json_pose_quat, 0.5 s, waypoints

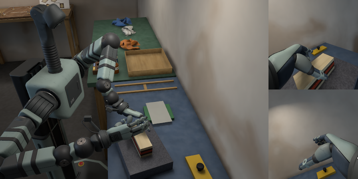R 504 -242 314, 36 92 -13, 87 -28 42, 81, tips 13 -10 103, 18 89 104, 3 90 105, -11 90 102. L 492 -134 145, 33 -57 -75, -94 -21 -25, 59, tips 13 11 103, 13 -86 105, 5 -37 63, -9 -34 56. Base. Camera 663 -839 874, -21 80 -57, 97 23 -3
{"right": {"position": [0.504, -0.242, 0.314], "rotation": [0.246, -0.516, -0.547, -0.612], "gripper": 0.081, "thumb": [0.013, -0.010, 0.103], "index": [0.018, 0.089, 0.104], "middle": [0.003, 0.090, 0.105], "ring": [-0.011, 0.090, 0.102]}, "left": {"position": [0.492, -0.134, 0.145], "rotation": [0.115, 0.703, -0.616, 0.336], "gripper": 0.059, "thumb": [0.013, 0.011, 0.103], "index": [0.013, -0.086, 0.105], "middle": [0.005, -0.037, 0.063], "ring": [-0.009, -0.034, 0.056]}, "base": [0.000, 0.000, 0.000]}

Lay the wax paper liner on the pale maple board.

{"right": {"rotation": [0.245, -0.516, -0.548, -0.611]}, "left": {"position": [0.493, -0.117, 0.145], "rotation": [0.133, 0.728, -0.587, 0.329], "gripper": 0.043, "thumb": [0.013, -0.003, 0.104], "index": [0.013, -0.077, 0.105], "middle": [0.005, -0.037, 0.062], "ring": [-0.009, -0.034, 0.057]}}
